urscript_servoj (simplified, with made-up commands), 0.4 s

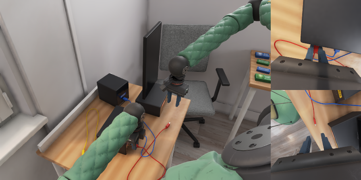R joints 90 41 -113 127 75 -72 -16, 564 -101 920, 0 0 -100, 97 25 0, 35. L joints 41 47 -70 123 54 -92 -80, 546 153 806, -1 -1 -100, 50 -86 0, 16. Torso joints 763. Base. Camera 89 499 1596, 62 -47 -63, -61 -79 -1
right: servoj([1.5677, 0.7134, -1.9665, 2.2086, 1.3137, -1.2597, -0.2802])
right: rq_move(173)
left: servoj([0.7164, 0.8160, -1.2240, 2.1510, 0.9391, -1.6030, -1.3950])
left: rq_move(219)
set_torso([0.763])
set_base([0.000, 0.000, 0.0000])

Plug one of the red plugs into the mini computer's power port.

left: servoj([0.7202, 0.8193, -1.2212, 2.1419, 0.9442, -1.5980, -1.4061])
left: rq_move(255)
